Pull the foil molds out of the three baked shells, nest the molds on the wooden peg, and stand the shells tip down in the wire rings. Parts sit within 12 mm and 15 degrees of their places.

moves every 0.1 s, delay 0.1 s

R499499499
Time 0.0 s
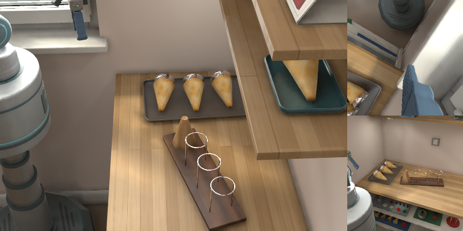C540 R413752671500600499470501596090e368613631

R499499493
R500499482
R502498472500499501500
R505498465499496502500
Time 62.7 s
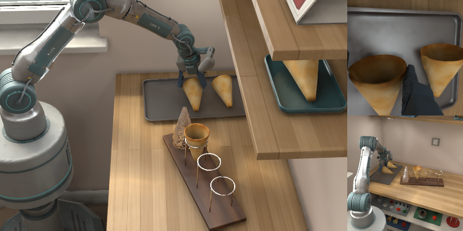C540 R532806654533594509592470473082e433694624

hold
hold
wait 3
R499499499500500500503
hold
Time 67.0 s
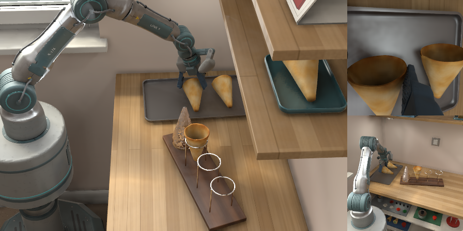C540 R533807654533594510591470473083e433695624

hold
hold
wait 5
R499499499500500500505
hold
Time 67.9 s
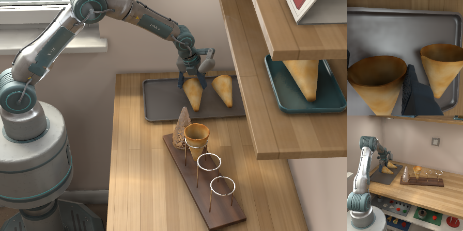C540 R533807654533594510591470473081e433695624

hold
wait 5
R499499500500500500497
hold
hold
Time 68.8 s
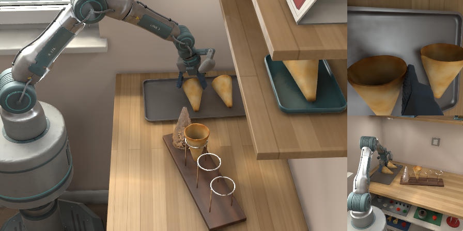C540 R533807654533594510592470473085e433695624

hold
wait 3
R499498500500500500497
hold
hold
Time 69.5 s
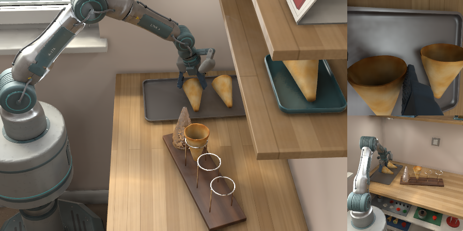C540 R533807654533594509592470473081e433695624

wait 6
R499499499500500500505
hold
hold
hold
hold
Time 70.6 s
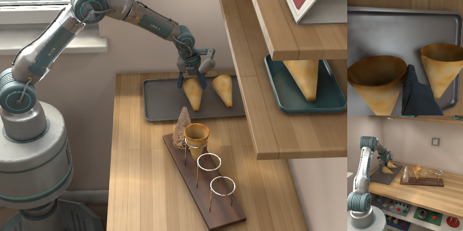C540 R533807654533594509592470473086e433695624

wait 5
R499499500500500500497
hold
hold
hold
hold
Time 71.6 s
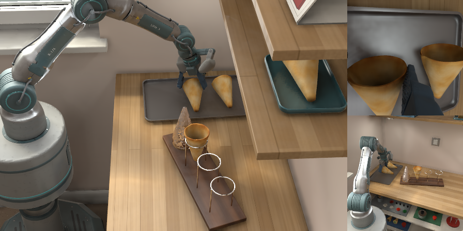C540 R533807654533594509592471473083e433695624

hold
hold
R499498500500500499497
hold
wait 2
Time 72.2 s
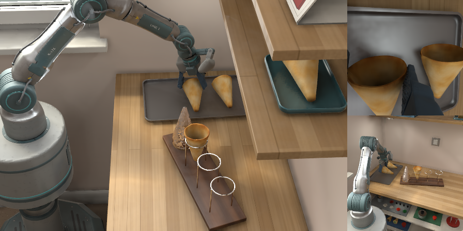C540 R533807654534594509591470473081e433695624

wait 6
R499498500
hold
hold
R499496500501500500500
R500494500502500501500
R499492499505500501500
R498492500508500502500
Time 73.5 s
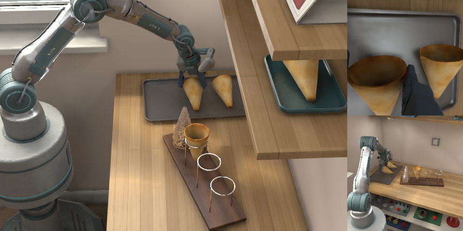C540 R533806655533594511592471472081e433694623

R498491500511500502500
R499490501512499502500
R499489501513499503500
R498488502514498504500
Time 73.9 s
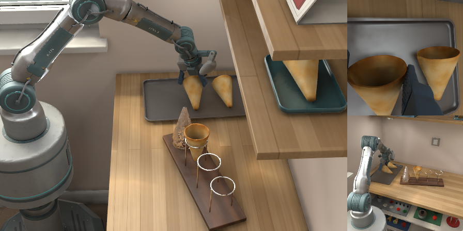C540 R532803655531592524592477469081e433693619

R498487503516497505500
R498486504519497506500
R499484507523495507500
R499483510525492509500
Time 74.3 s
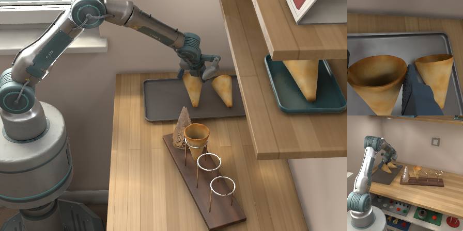C540 R532798656523586545594491468081e435694614

R499482511527489510500
R498482511528487510500
R498482507527487508500
R498480500523488506500
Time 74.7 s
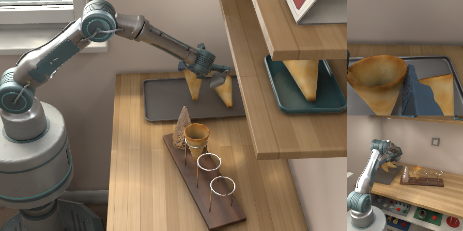C540 R532791660504566575597514482081e444704607

R499476484516495503500
R502471467510502500500
R505467453506509498500
R508469445504514497500
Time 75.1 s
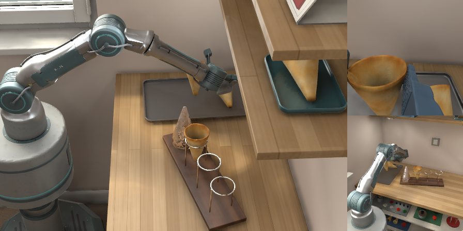C540 R533782654496546589597522494081e449710599

R510471441503516497500
R511471440503516497500
R512472440504516497500
R512473440505516497500
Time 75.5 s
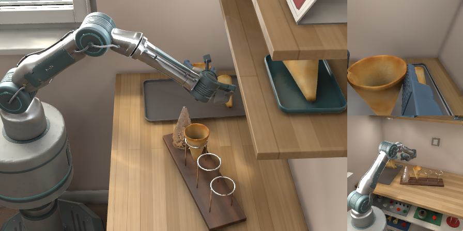C540 R537770630517540590595518474081e442702588

R512473439505515496500
R511472439504515495500
R510471438504515495500
R508470439504514495500
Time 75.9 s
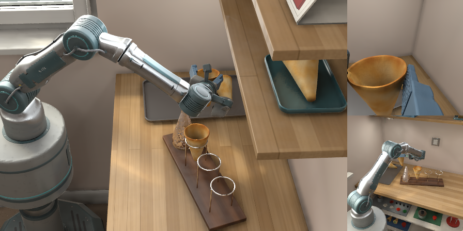C540 R543759604538533586588516455081e435698578

R506472438504513494500
R504472438504513494500
R502474437504513495500
R499477437504512496500
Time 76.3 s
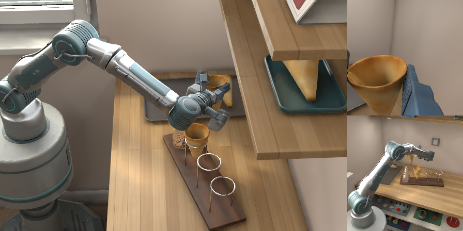C540 R546748578557524579579512440081e430697569

R495487436504511497500
R492495436505511499500
R488509441506510502500
R485520448506509504500
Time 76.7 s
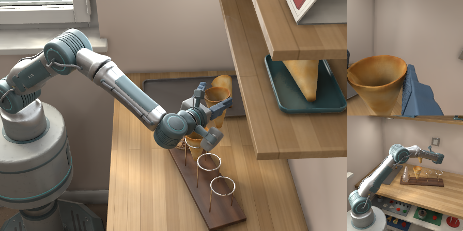C540 R545742551569518570568514428081e426699559

R486532457505506505500
R489537466503504504500
R494540477502502502500
R497538486501501501500
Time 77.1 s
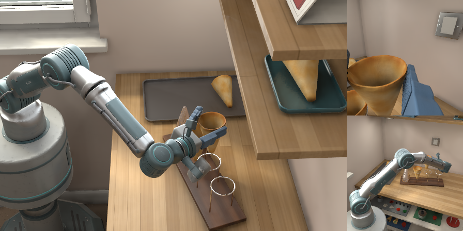C540 R540754532575517564560523424081e425705549

R498533493
R498526497
R498515499
hold
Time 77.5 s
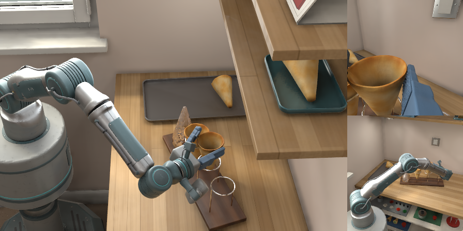C540 R539769527575517564560524424081e428713544

hold
hold
hold
hold
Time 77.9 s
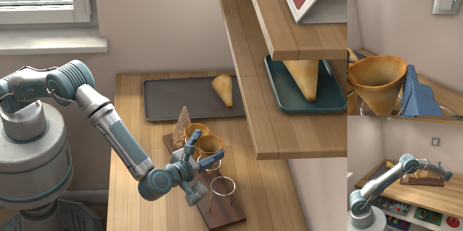C540 R539771527575518564560524423081e429714544

R499498502
hold
R498498502
hold
hold
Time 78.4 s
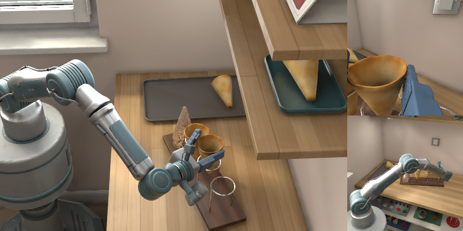C540 R539771528575518564560524423081e429713544

hold
R498509500
R498520500
R498522499
R499514500
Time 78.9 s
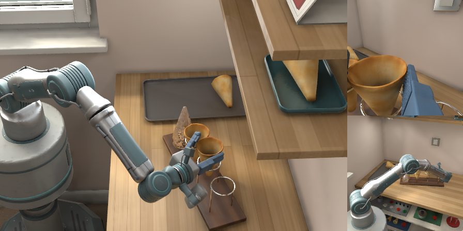C540 R539775527575518564560524423081e429715543

R498505501
hold
hold
hold
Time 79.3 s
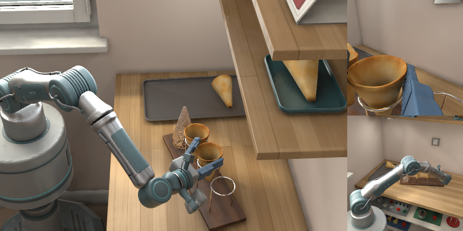C540 R539779527575517564560524423081e430717542

R499499500500500500509
hold
hold
hold
hold
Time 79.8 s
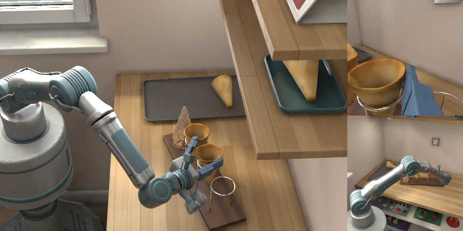C540 R539779527575518564560524423090e430718542

hold
R499494497
R498488493
R497480489499499500500
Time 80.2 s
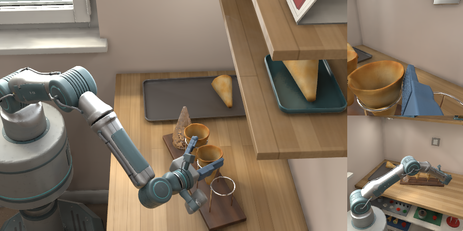C540 R539778526575517564560524423090e430718542

R496473490497498502500
R497468501491496505500
R499469516485493509500
R503478536480490512500
